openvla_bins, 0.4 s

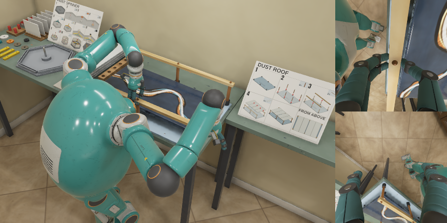R 137 142 1167, -3 76 65, -96 16 -24, 126, tips 0 -75 146, 12 74 147, -12 74 147. L -148 -53 1558, -3 75 66, 52 -55 65, 20, tips 0 27 145, 12 -11 146, -12 -11 146. Base. Camera 2000, 3 -76 -65

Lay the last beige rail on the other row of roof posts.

128 128 128 128 128 128 255 128 128 128 128 128 128 128 128 128 128 128 128 128 128 128 51 128 145 133 128 114 133 128 116 132 128 128 128
